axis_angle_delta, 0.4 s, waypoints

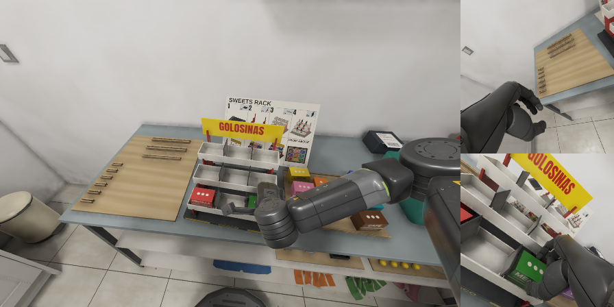R 386 -64 112, 20 -2 -98, 97 -9 20, 33, tips 15 14 125, 15 79 125, 6 45 63, -10 43 56, -22 41 51. L 167 480 291, 0 0 -100, -96 -29 0, 18, tips 13 -29 124, 21 -62 125, 4 -62 125, -10 -40 66, -22 -39 60. Base. Camera 86 10 610, 73 7 -68, 9 -100 0

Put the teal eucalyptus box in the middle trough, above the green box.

right position: -0.9 -0.3 4.3; rotation: 0.00 -0.18 -0.98 0.8; gripper: 3.6; thumb: 0.0 -0.2 0.0; index: 0.1 0.3 0.0; middle: 0.0 -0.1 1.0; ring: 0.0 -0.2 0.8; little: 0.1 -0.2 0.6
left position: 0.0 0.0 0.0; thumb: 0.1 0.0 0.0; index: 0.0 0.0 0.0; middle: 0.0 0.0 0.0; ring: 0.0 0.0 0.0; little: 0.0 0.0 0.0
base: 0.0 0.0 0.0
